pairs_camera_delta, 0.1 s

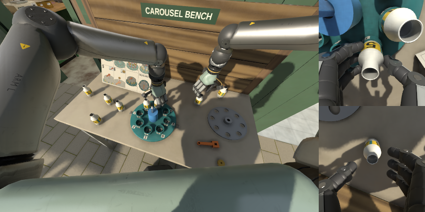R 260 -85 639, -1 58 81, -94 28 -21, 54, tips 0 -36 145, 23 35 146, 0 35 146, -23 34 146. L -9 -28 651, 1 59 80, -59 -65 49, 39, tips 0 28 145, 23 -22 146, 0 -29 147, -23 -21 146. Base. Camera 586, 0 -58 -81

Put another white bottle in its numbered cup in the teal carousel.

R: position x=+0 y=+0 z=+0 rotation rx=+0.0 ry=+0.1 rz=+0.0 grip=+1 thumb thumb_x=+0 thumb_y=+0 thumb_z=+0 index index_x=+0 index_y=+0 index_z=+0 middle middle_x=+0 middle_y=+1 middle_z=+0 ring ring_x=+0 ring_y=+0 ring_z=+0 | L: position x=+0 y=+1 z=+1 rotation rx=+0.1 ry=+0.0 rz=+0.0 grip=+2 thumb thumb_x=+0 thumb_y=+1 thumb_z=+0 index index_x=+0 index_y=-2 index_z=+0 middle middle_x=+0 middle_y=-1 middle_z=+0 ring ring_x=+0 ring_y=-2 ring_z=+0 | base forward=+0 left=+0 turn_left=+0.0
